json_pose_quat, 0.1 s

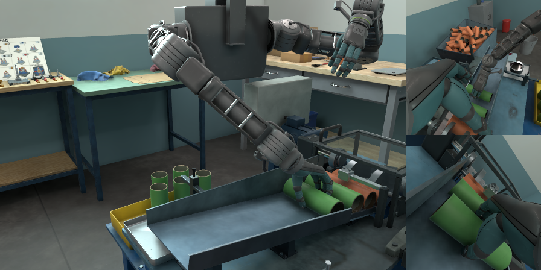R 553 36 232, 18 17 -97, -22 97 13, 52, tips 16 13 124, 21 80 125, 3 80 125, -13 80 122. L 411 185 579, -25 -32 -91, -84 54 4, 96, tips 15 12 123, 21 -106 124, 4 -106 125, -13 -107 122. Base. Camera 1273 -561 739, -88 33 -33, 35 94 -1
{"right": {"position": [0.553, 0.036, 0.232], "rotation": [0.098, -0.103, 0.987, 0.075], "gripper": 0.052, "thumb": [0.016, 0.013, 0.124], "index": [0.021, 0.080, 0.125], "middle": [0.003, 0.080, 0.125], "ring": [-0.013, 0.080, 0.122]}, "left": {"position": [0.411, 0.185, 0.579], "rotation": [0.190, 0.471, -0.858, 0.082], "gripper": 0.096, "thumb": [0.015, 0.012, 0.123], "index": [0.021, -0.106, 0.124], "middle": [0.004, -0.106, 0.125], "ring": [-0.013, -0.107, 0.122]}, "base": [0.000, 0.000, 0.000]}

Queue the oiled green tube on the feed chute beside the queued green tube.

{"right": {"position": [0.552, 0.035, 0.229], "gripper": 0.037, "thumb": [0.015, 0.023, 0.123], "index": [0.021, 0.074, 0.125], "middle": [0.003, 0.077, 0.125], "ring": [-0.012, 0.078, 0.121]}}
